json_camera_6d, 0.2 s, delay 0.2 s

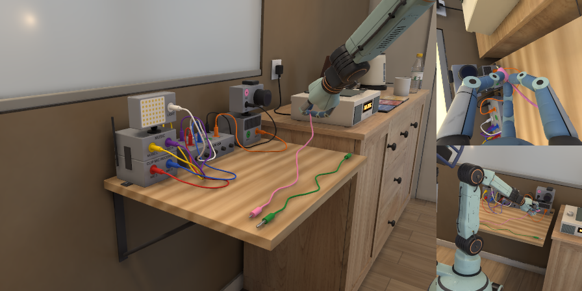R 281 -102 1103, -15 39 91, -10 91 -40, 8, tips 0 -18 147, 8 2 143, -9 2 142. Base. Camera 348, 0 -96 -28
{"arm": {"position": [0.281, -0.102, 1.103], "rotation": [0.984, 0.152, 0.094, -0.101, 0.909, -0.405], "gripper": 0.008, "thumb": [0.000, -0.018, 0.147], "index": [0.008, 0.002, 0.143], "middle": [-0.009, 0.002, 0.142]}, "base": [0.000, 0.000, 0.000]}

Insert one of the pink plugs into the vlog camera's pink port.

{"arm": {"position": [0.219, -0.149, 1.120], "rotation": [0.865, -0.034, 0.501, 0.244, 0.900, -0.360], "gripper": 0.001, "thumb": [0.000, -0.018, 0.147], "index": [0.000, 0.001, 0.139], "middle": [0.001, 0.001, 0.137]}, "base": [0.000, 0.000, 0.000]}
